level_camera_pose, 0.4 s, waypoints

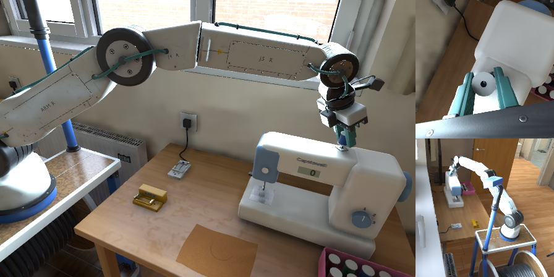R 380 300 554, 47 87 12, 25 -1 -97, 27. Camera 611, 2 49 87, 100 -4 0
R595575388547587512525499403027

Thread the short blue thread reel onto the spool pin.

R595577388547587512525499403000
